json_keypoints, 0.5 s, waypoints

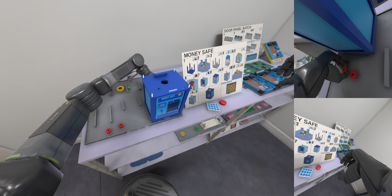R 498 -352 274, 25 -8 -97, 91 -33 26, 30, tips 15 24 124, 21 69 126, 4 69 125, -12 70 122, -28 72 109. L 632 75 26, 20 -7 -98, 30 95 0, 16, tips 16 -32 125, 24 -62 126, 6 -64 126, -10 -40 61, -21 -40 55. Base. Head 12 38. Camera 155 16 471, 67 16 -73, 20 -98 -3
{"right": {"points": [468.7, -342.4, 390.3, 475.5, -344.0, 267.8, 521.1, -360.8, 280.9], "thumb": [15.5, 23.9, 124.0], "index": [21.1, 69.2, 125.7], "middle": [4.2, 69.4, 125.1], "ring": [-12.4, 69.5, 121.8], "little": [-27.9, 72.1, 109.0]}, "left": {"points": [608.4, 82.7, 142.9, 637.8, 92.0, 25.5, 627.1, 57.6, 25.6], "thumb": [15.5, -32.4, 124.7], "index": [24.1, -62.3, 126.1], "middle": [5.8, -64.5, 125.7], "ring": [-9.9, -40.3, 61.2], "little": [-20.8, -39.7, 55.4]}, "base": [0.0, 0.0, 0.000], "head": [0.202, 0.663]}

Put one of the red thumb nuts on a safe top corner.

{"right": {"points": [468.5, -342.1, 390.3, 475.3, -343.8, 267.9, 520.8, -360.5, 280.9], "index": [21.1, 69.5, 125.7], "middle": [4.2, 68.8, 125.1]}, "left": {"points": [609.2, 83.7, 180.4, 636.3, 86.3, 63.1, 630.1, 66.3, 63.1], "thumb": [15.4, -42.2, 121.8], "index": [22.5, -55.9, 124.7], "middle": [5.7, -58.3, 123.6], "ring": [-9.8, -41.4, 57.0], "little": [-21.4, -41.0, 51.6]}}
